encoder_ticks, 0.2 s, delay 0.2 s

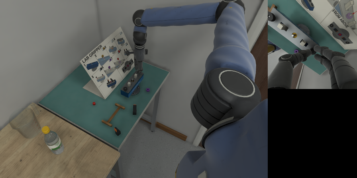R joints 99 117 -114 97 -74 -6 156, 226 -915 128, 0 0 -100, 7 -100 0, 8, tips 0 -15 176, 15 14 177, -15 17 177. Torso joints 915. Base. Camera 313 60 1071, -4 -65 -76, -100 5 0
3171,3381,752,3151,1202,1974,3824,8,0,-15,176,15,14,177,-15,17,177,915,0,0,2048

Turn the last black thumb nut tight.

3124,3372,765,3154,1231,1992,3600,23,0,-23,177,15,21,178,-15,22,178,917,0,0,2048
